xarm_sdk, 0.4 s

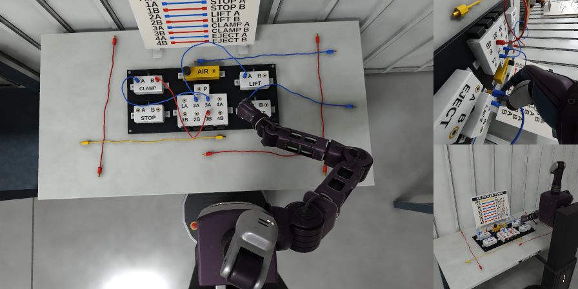R 471 -90 965, 72 -18 -68, 26 97 2, 3, tips 14 28 104, 15 49 105, 6 38 53, -8 36 47, -18 35 42. Base. Camera 194 29 2113, 11 0 -99, -4 -100 -1
arm.set_servo_cartesian([470.8, -89.7, 965.5, 178.2, 47.5, 163.8])
arm.set_gripper_position(27)
arm.move_thumb(13.6, 28.0, 103.9)
arm.move_index(14.9, 48.6, 105.1)
arm.move_middle(5.8, 37.7, 52.7)
arm.move_ring(-8.4, 36.0, 46.5)
arm.move_little(-18.2, 35.3, 42.4)
base.move(0.0, 0.0, 0.0)

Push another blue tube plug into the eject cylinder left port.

arm.set_servo_cartesian([470.6, -89.7, 945.5, 178.2, 47.4, 163.7])
arm.set_gripper_position(0)
arm.move_thumb(14.7, 37.1, 100.9)
arm.move_index(15.4, 38.6, 101.0)
arm.move_ring(-8.9, 35.4, 47.0)
arm.move_little(-17.6, 34.6, 43.0)
base.move(0.0, -0.2, 0.0)
